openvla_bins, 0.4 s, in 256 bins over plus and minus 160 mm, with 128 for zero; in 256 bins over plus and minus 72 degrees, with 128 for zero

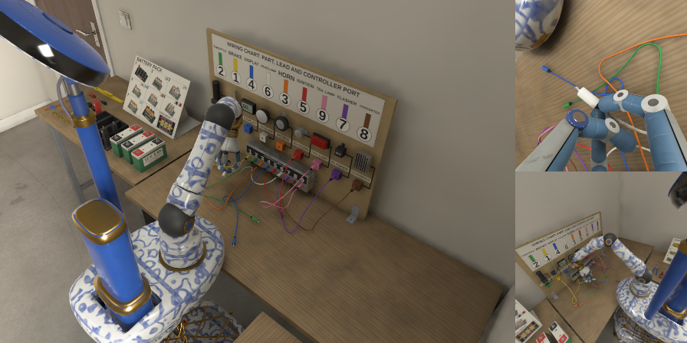R -130 3 1659, -15 96 24, 20 -21 96, 15, tips 0 29 103, 9 1 133, -9 1 133. Base. Camera 1236, 1 -75 -66

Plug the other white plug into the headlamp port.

135 118 124 128 79 101 1 128 128 128 128 128 128 128 128 128 128 128 128
